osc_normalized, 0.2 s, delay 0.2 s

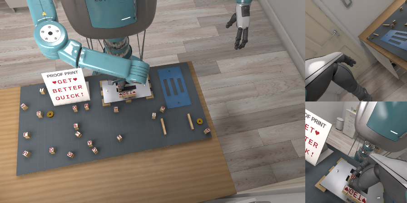R 398 -26 65, 14 -27 -95, -99 1 -14, 3, tips 15 34 124, 16 58 125, 7 44 63. L 311 482 171, 0 0 -100, -100 0 0, 96, tips 15 12 123, 21 -106 124, 4 -106 125. Base. Camera 868 -30 876, -41 14 -90, 22 97 5

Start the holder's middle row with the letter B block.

[-0.006, -0.008, -0.016, 0.009, -0.045, -0.025, 1.00, 0.000, 0.000, 0.000, 0.000, 0.000, 0.000, 0.000, 0.000, 0.000, 0.000, 0.000, 0.000, 0.000, 0.000, 0.000, -1.00, 0.000, 0.000, 0.000, 0.000, 0.000, 0.000, 0.000, 0.000, 0.000, 0.000, 0.000, 0.000]
